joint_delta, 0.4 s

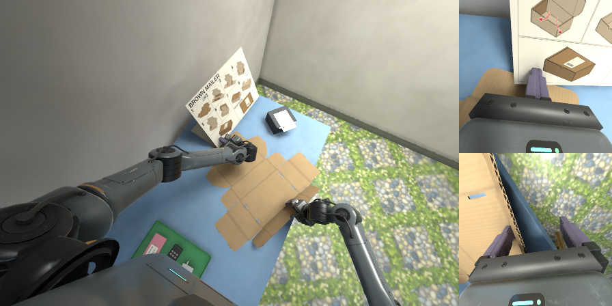R joints 23 37 -49 86 -68 -43 -50, 400 -225 811, 3 7 -100, -36 -93 -8, 94. L joints 38 12 -74 50 1 -95 -50, 538 260 838, 20 80 -56, 97 -23 1, 0. Torso joints 566. Base. Camera 210 28 1673, 32 18 -93, 49 -87 0

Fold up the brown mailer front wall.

R505493486474479468517500 L493517506501500512498501 T499
